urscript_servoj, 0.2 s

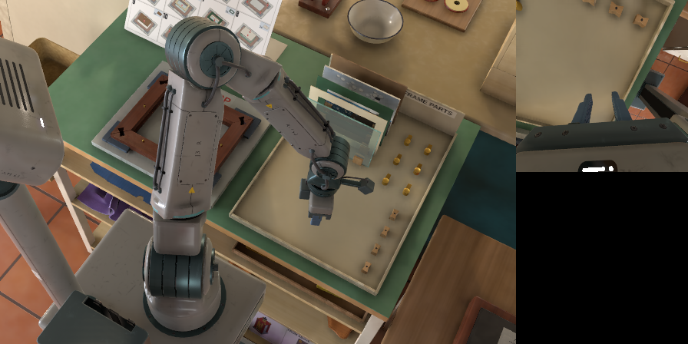R joints -27 34 -59 135 52 38 -6, 376 -139 90, 0 0 -100, -91 -41 0, 34. Torso joints 581. Base. Camera -280 -302 1319, 47 23 -85, 49 -87 4
servoj([-0.4721, 0.5952, -1.0373, 2.3634, 0.8998, 0.6592, -0.1114])
rq_move(176)
set_torso([0.581])
set_base([0.000, 0.000, 0.0000])

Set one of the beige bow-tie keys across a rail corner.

servoj([-0.2925, 0.6623, -1.0555, 2.2900, 0.9309, 0.7251, -0.1180])
set_base([0.000, 0.000, -0.0002])
